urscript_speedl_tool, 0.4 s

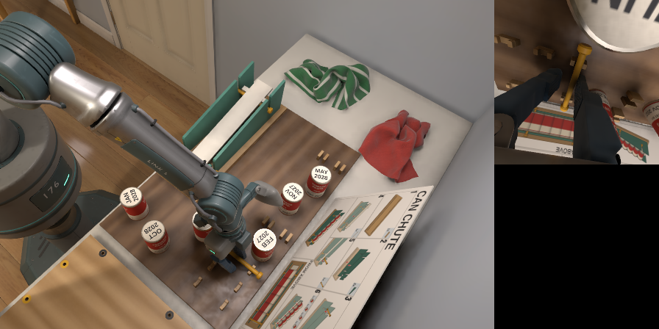R 20 855 258, 16 98 -13, 62 0 79, 26. Base. Camera 885, 4 86 51, 100 -5 0

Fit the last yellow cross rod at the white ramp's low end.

speedl(in_tool([0.001, -0.003, 0.003, 0.00, 0.00, 0.00]), a=5)
rq_move(181)
set_base([0.000, 0.000, 0.000])
